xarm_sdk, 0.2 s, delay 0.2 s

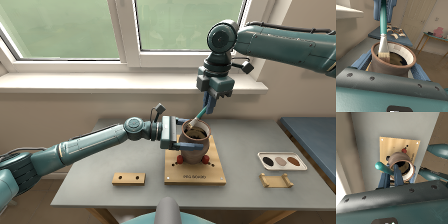R 473 -129 232, -1 -1 -100, -95 -30 1, 11. L 434 -97 150, -1 -99 -12, -100 1 0, 93. Base. Head 0 40. Camera 114 0 517, 77 0 -64, 0 -100 0
right.set_servo_cartesian([473.0, -129.2, 232.2, 179.3, -0.2, -72.5])
right.set_gripper_position(89)
left.set_servo_cartesian([433.9, -97.3, 149.7, 178.4, -83.1, -88.9])
left.set_gripper_position(717)
base.move(0.0, 0.0, 0.0)
head.move(0.0, 40.0)

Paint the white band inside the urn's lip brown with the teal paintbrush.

right.set_servo_cartesian([455.8, -152.2, 232.6, 179.5, 0.0, -93.6])
right.set_gripper_position(2)
left.set_servo_cartesian([433.5, -97.9, 149.8, 178.7, -83.2, -89.1])
left.set_gripper_position(640)
base.move(-0.1, 0.1, 0.0)
head.move(-0.2, 39.9)
